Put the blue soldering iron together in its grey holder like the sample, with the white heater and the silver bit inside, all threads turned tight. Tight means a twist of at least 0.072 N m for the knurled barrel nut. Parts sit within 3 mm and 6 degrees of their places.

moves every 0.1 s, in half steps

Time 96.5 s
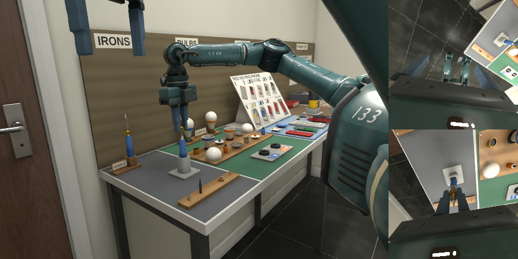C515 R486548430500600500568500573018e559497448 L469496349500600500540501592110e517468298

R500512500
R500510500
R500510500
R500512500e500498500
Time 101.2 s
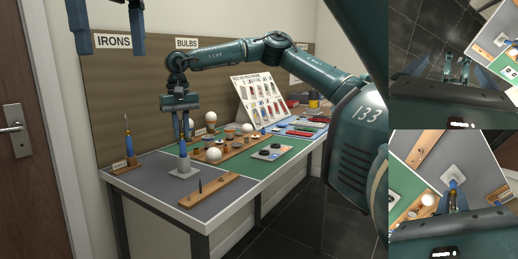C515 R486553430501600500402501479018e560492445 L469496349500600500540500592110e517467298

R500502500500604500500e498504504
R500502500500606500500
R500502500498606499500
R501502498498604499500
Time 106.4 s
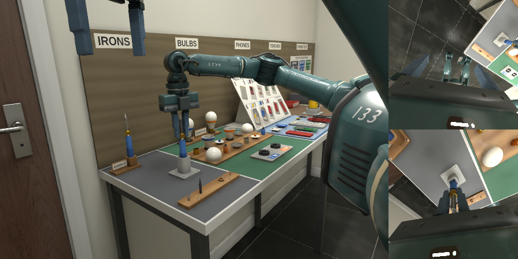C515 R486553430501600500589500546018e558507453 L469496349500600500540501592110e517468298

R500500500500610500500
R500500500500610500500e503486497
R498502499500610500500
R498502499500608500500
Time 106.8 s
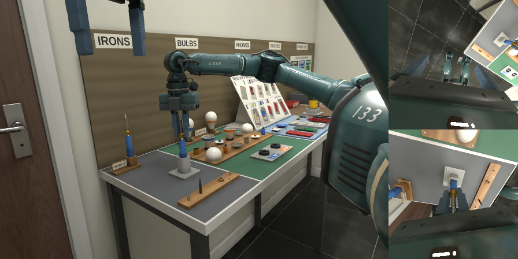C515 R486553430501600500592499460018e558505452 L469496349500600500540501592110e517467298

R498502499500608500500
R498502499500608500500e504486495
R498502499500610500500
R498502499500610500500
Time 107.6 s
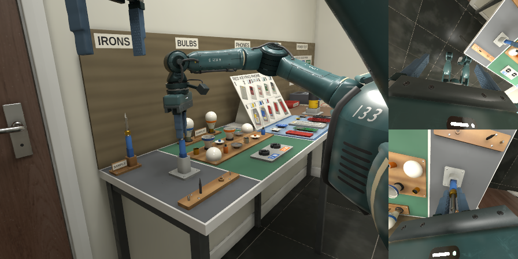C515 R486553430501600500459500409018e559499450 L469496349500600500540500592110e517467298

R497502501500610500500
R498502499500608500500
R498502499500608500500e503480488
R500502500500608500500
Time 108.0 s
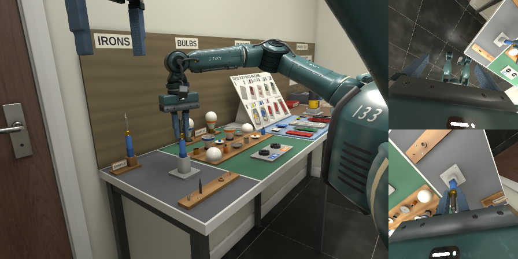C515 R486553430501600500406500465018e560496448 L469496349500600500540501592110e517467298

R500502500500610500500
R500502500500608500500
R500502500500606500500
R500502500501610498500
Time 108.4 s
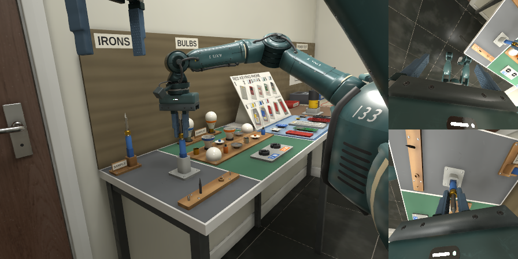C515 R486553430500600500409500542018e560493446 L469496349500600500540500592110e517467298

R500502500498610499500e499478482
R500502500498602499500
R500502500500564500500
R500502500501524498500
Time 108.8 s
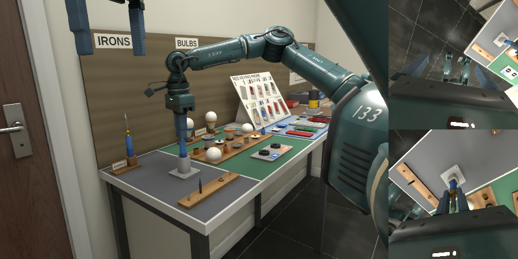C515 R486553430500600500455500589018e560489442 L469496349500600500540501592110e517467298

hold
hold
R500502500500498500510
R500502500500498500509
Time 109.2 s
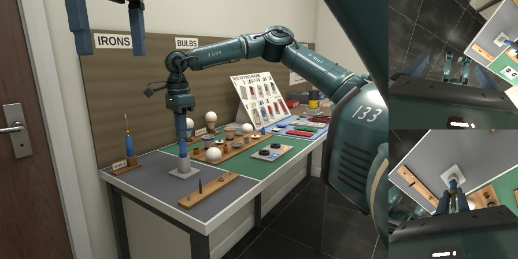C515 R486553430500600500457500590019e560489442 L469496349500600500540501592110e517467298

hold
hold
R500500500500494500500
R500500500500458500500
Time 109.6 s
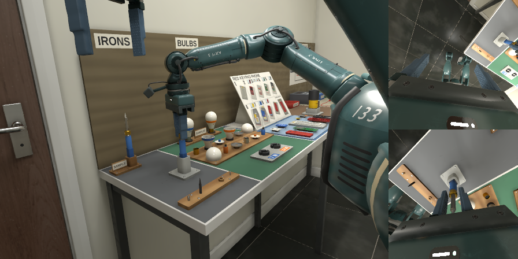C515 R486553430500600500455500589027e560489442 L469496349500600500540500592110e517467298

R502500501500418500500
R501500503500396500500
R499500502500394500500
R500500500500392500500
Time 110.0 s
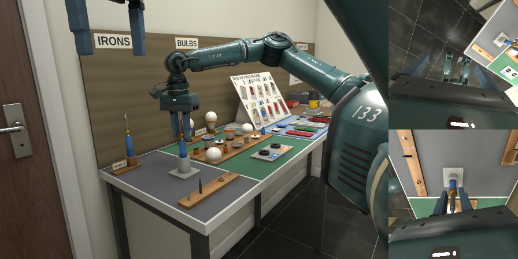C515 R486553431501600500409500542027e560493446 L469496349500600500540501592110e517467298

R500500500500392500500
R500500500500392500500
R500500500500392500500e498514508
R500500500500394500500
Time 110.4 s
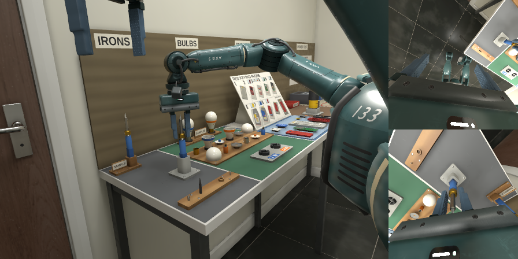C515 R486553431501600500406501465027e560496448 L469496349500600500540500592110e517467298

R500500500499394502500
R499500502499392502500
R500500500500392500500
R500500500500392500500e498510504
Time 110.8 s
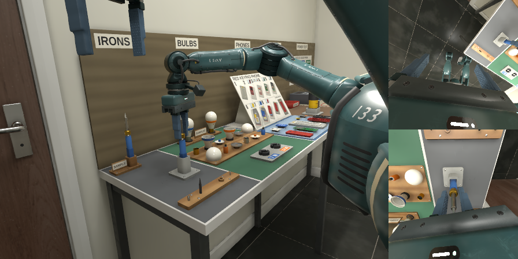C515 R486553430500600500459500409027e559500450 L469496349500600500540501592110e517467298

R500500500500394500500
R499500502500392500500
R500500500500392500500
R500500500500392500500
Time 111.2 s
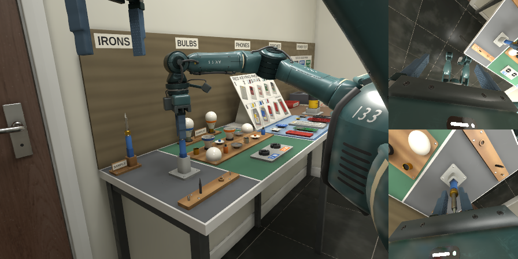C515 R486553431501600500535499406027e559503451 L469496349500600500540501592110e517467298

R500500500499394502500
R500502500500392500500e500510504
R500500500500394500500
R500498500502392501500
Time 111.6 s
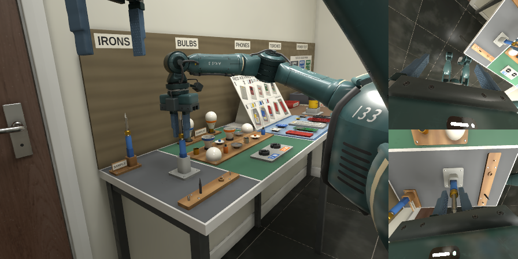C515 R486553430501600500590499457027e558505452 L469496349500600500540501592110e517467298

R500500500500392500500
R500502500500392500500
R500500500500392500500e499506502
R500500500500392500500
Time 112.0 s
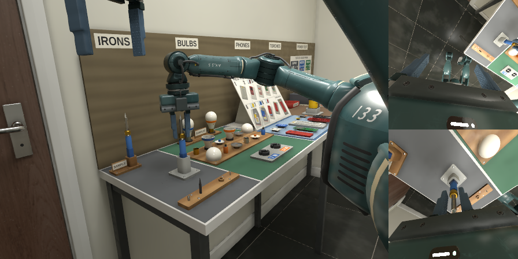C515 R486554430501600500594499534027e558508453 L469496349500600500540501592110e517467298

R500500500500400500500
R500502500500436500500
hold
R500500500500496500500
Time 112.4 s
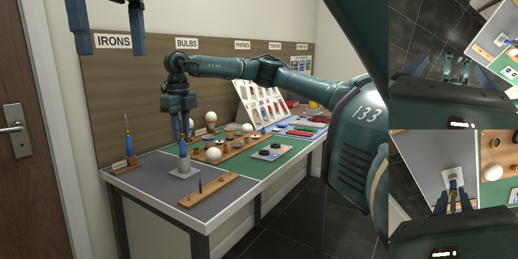C515 R486554430501600500568500574027e557509453 L469496349500600500540501592110e517467298

R500500500500500500473
hold
hold
hold
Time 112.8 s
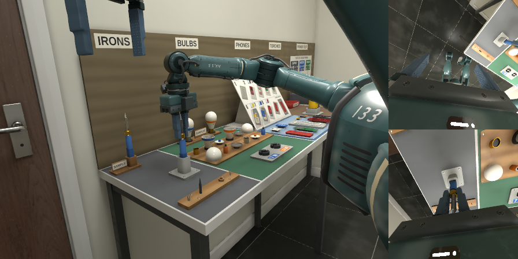C515 R486554430501600500567500574019e557509453 L469496349500600500540501592110e517467298

R500500500500508500500
R500500500500544500500
R500500500500582500500
R500500500500602500500e503486497
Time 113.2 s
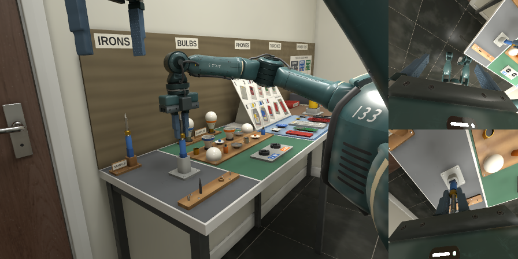C515 R486554430501600500586499550018e558509453 L469496349500600500540501592110e517467298

R500500500500608500500
R500500500500608500500
R498500499499608502500
R498500499499608502500e506484496
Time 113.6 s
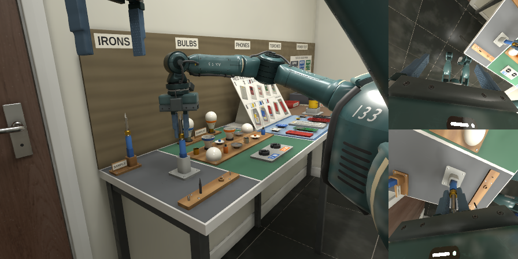C515 R486554431501600500597499475019e558506452 L469496349500600500540501592110e517467298

R498500499499608502500
R498500499500606500500
R498500499500604500500
R498500499502580501500
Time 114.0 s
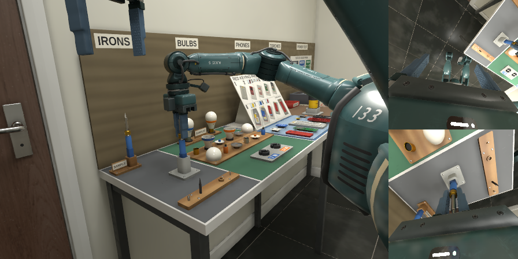C515 R487554430501600499560499420018e559503451 L469496349500600500540501592110e517467298

R497500501502552501500
R497500501500538500500
R497500501499536502500
R497500501501536503500
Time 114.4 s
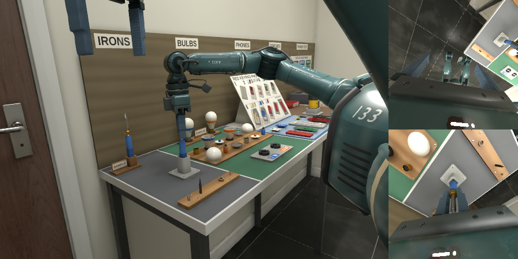C515 R486554430501600499521499402018e559503451 L469496349500600500540501592110e517467298

R497500501502540501500
R499500502500564500500e503486495
R499500502500592500500
R500500500500604500500
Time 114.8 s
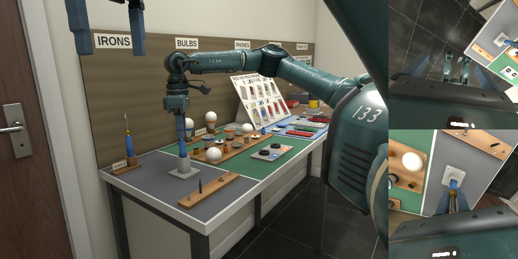C515 R486554430501600499475499403018e559500450 L469496349500600500540501592110e517467298

R498500499500606500500
R497500501500606500500
R499500502500604500500
R499500502500580500500e502484492
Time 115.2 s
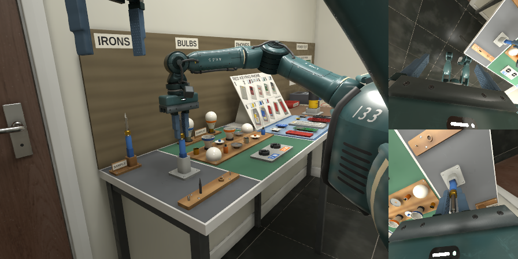C515 R486554430501600500415500448018e559498449 L469496349500600500540500592110e517467298

R499500502500552500500
R500500500500538500500
R500500500500536500500
R500502500500536500500
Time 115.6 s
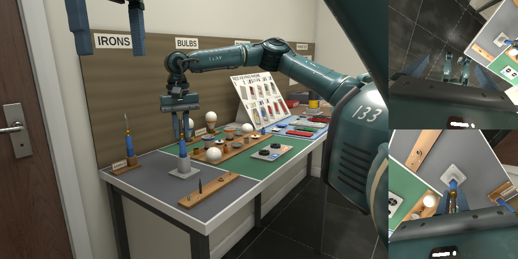C515 R486554430501600500402501479018e560496448 L469496349500600500540501592110e517467298

R499502502500540500500
R500502500500564500500
R500502500500590500500
R498502499500604500500
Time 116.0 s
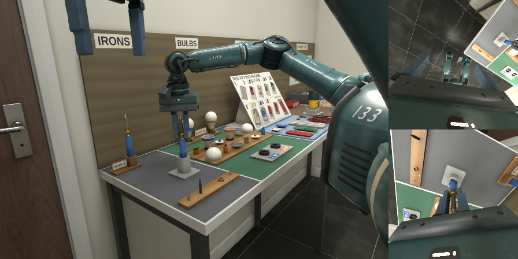C515 R486554430500600500403501525018e560494447 L469496349500600500540501592110e517467298

R498502499500608500500e499478482
R500502500500606500500
R500502500500600500500
R500502500500564500500
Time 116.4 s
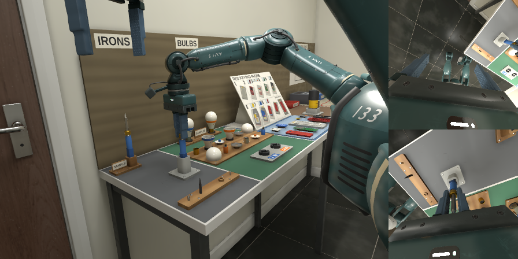C515 R486554430500600500447500585018e560490443 L469496349500600500540500592110e517467298

R500502500500524500500
hold
hold
R500502500500500500510
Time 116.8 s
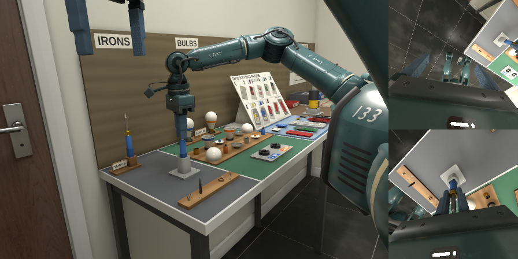C515 R486554430500600500457500590018e560489443 L469496349500600500540501592110e517467298

R500502500500500500509
hold
hold
R500498500500492500500
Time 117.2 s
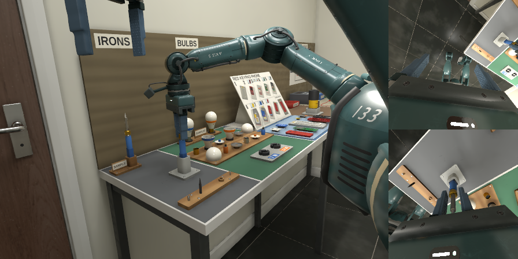C515 R486554430500600500457500590027e560489443 L469496349500600500540501592110e517467298

R500500500500456500500
R502500501500418500500
R501500503500398500500
R499500502500396500500
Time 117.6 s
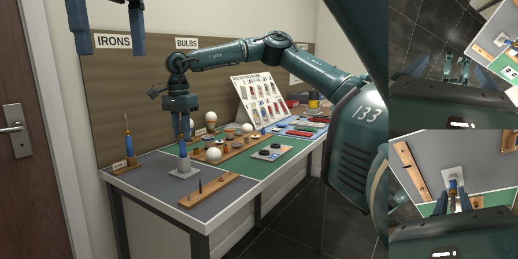C515 R487554431500600500426500567027e560492445 L469496349500600500540501592110e517467298

R500500500500394500500
R500500500500396500500
R500500500500394500500e498512508
R500500500500394500500
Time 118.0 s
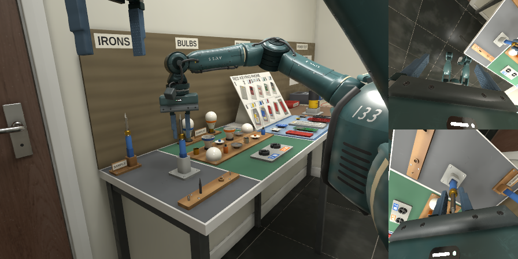C515 R486554431501600500401501486027e560496448 L469496349500600500540501592110e517467298

R500500500500396500500
R500500500499394502500
R499500502499394502500
R500500500500394500500
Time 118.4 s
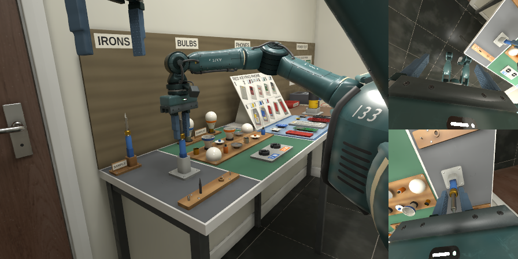C515 R486554431501600499438500421027e559499450 L469496349500600500540501592110e517467298

R500500500502394501500
R500500500502394501500e500510504
R500500500500396500500
R500500500500396500500
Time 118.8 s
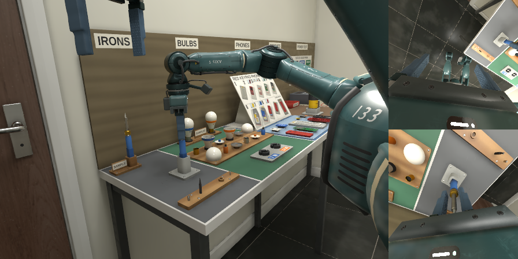C515 R486554430501600500510500401027e559502451 L469496349500600500540500592110e517467298

R500502500500396500500
R500500500500394500500e501506503
R500500500500394500500
R500498500500394500500
